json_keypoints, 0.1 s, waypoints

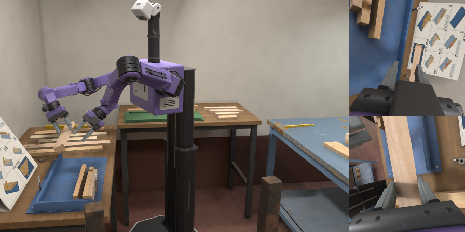R 511 -79 972, -28 46 -84, 84 -30 -44, 49. L 481 94 996, 75 7 -66, 66 -25 71, 42. Base. Camera 815 1661 1530, -45 -85 -27, -88 47 1
{"right": {"points": [544.9, -133.6, 1073.4, 482.2, -68.2, 987.4, 540.7, -89.2, 956.7]}, "left": {"points": [391.1, 85.1, 1075.0, 501.1, 86.1, 1017.9, 460.4, 101.3, 973.5]}, "base": [0.0, 0.0, 0.000]}

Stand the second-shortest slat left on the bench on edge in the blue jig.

{"right": {"points": [547.2, -109.6, 1080.8, 485.3, -42.9, 997.0, 534.8, -61.0, 967.7]}, "left": {"points": [380.3, 52.4, 1071.2, 495.8, 50.8, 1026.1, 460.1, 63.9, 977.0]}}
